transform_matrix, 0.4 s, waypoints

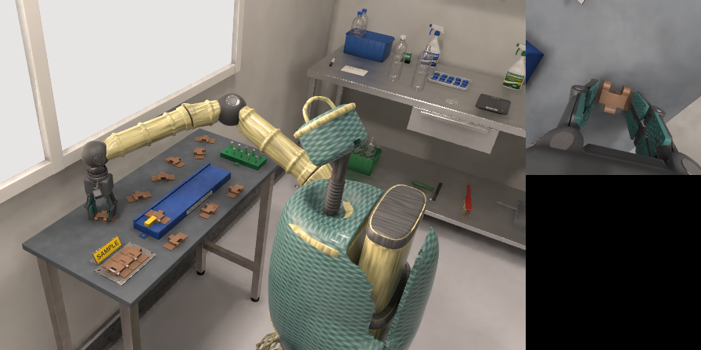R 793 167 27, 0 1 -100, 90 44 0, 56. Base. Camera -268 1087 1100, 38 -75 -55, -86 -50 9
matrix: -0.441 0.898 -0.002 0.793 0.898 0.441 0.005 0.167 0.006 0.001 -1.000 0.027; gripper: 0.056
base: 0.000 0.000 0.000

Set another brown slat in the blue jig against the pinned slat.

matrix: -0.441 0.898 0.004 0.793 0.898 0.441 0.004 0.167 0.002 0.005 -1.000 0.025; gripper: 0.032
